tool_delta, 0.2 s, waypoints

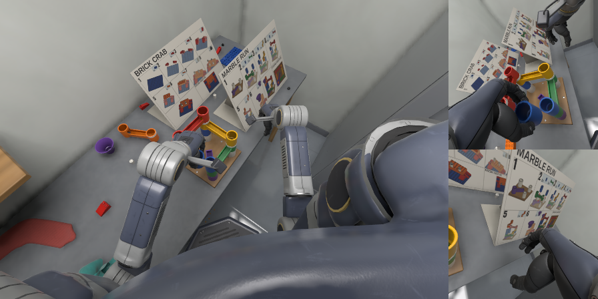R 156 639 422, 0 100 0, -8 0 100, 52, tips 15 13 125, 24 80 126, 6 80 126, -10 40 66, -22 40 59. L -82 542 245, -1 100 -1, -16 -1 -99, 36, tips 16 -20 124, 24 -71 125, 7 -71 125, -10 -42 56, -22 -41 51. Base. Camera 784, 0 90 45, 100 0 0

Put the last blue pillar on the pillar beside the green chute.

R500500500500500500501t500500500i500501500m500500500r500501499l500500499 L527482507501500507485t501489498i499506499m500505498r500500500l500500500 B500500500
